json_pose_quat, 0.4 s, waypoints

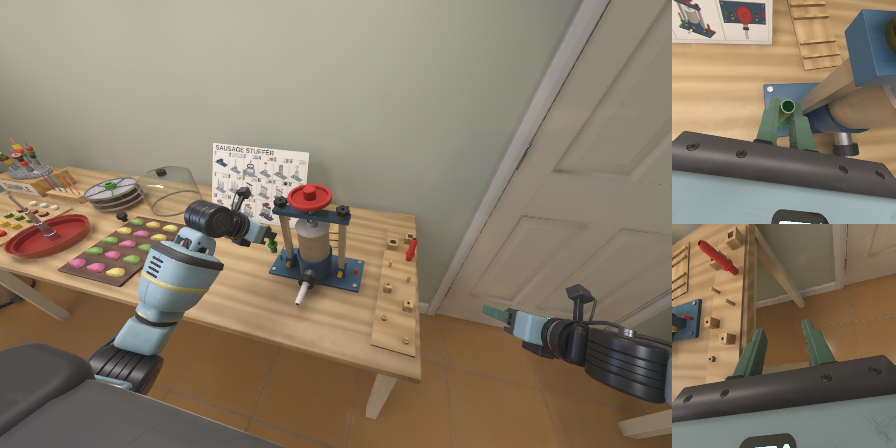R 525 -283 873, 67 28 -69, 14 -96 -26, 44. L 605 329 915, 64 -18 -74, -27 -96 0, 14. Base. Head 14 40. Camera 176 20 1364, 74 18 -64, 24 -97 0
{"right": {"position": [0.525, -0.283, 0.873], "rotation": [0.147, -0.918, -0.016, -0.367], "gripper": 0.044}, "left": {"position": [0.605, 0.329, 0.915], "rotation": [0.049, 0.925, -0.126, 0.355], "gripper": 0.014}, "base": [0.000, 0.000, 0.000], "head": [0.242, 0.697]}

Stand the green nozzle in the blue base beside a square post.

{"left": {"position": [0.629, 0.328, 0.882], "rotation": [0.047, 0.926, -0.121, 0.355], "gripper": 0.000}}
